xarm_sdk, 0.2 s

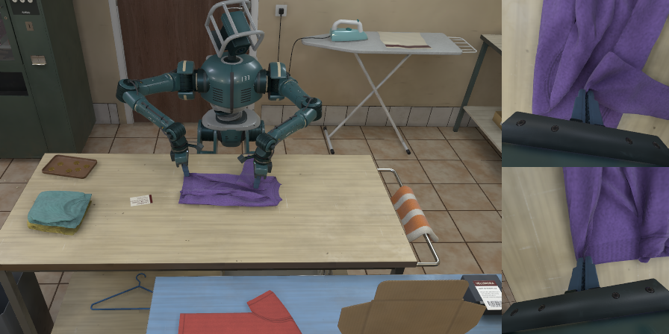R 467 -192 887, 0 15 -99, 100 4 0, 2. L 559 99 897, 0 -14 -99, -100 0 0, 3. Base. Camera 2000 -14 2050, -80 5 -59, 4 100 3
right.set_servo_cartesian([467.4, -192.1, 887.2, 179.8, -8.4, 92.4])
right.set_gripper_position(19)
left.set_servo_cartesian([559.0, 99.3, 896.9, -179.8, -7.8, -90.3])
left.set_gripper_position(24)
base.move(0.0, 0.0, 0.0)

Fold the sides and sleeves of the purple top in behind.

right.set_servo_cartesian([471.9, -192.1, 885.2, 179.8, -8.4, 92.5])
right.set_gripper_position(2)
left.set_servo_cartesian([562.2, 98.9, 892.9, -179.7, -7.8, -90.2])
left.set_gripper_position(20)
base.move(0.0, -0.1, 0.0)
